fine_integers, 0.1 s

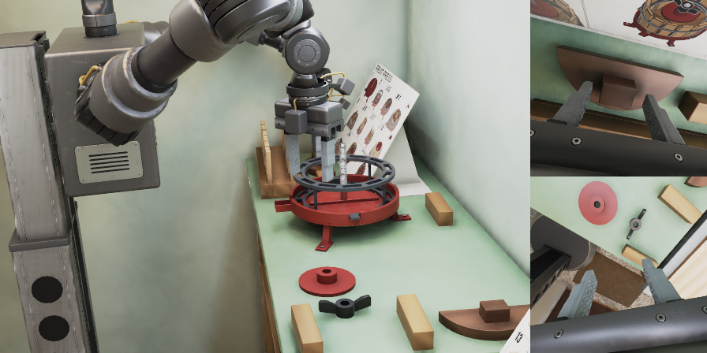R 390 -321 270, 0 0 -100, 65 -76 1, 60. L 577 425 51, 0 0 -100, -9 -100 0, 66. Base. Camera 141 -1444 676, 14 93 -34, 98 -17 -6
39015,-32063,26972,29465,10781,59,5992,57745,42508,5132,31368,-1440,-56,6615,0,0,0

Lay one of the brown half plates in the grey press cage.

39010,-32076,26962,29467,10784,55,5992,57751,42509,3608,31446,-1443,90,2615,2,1,1
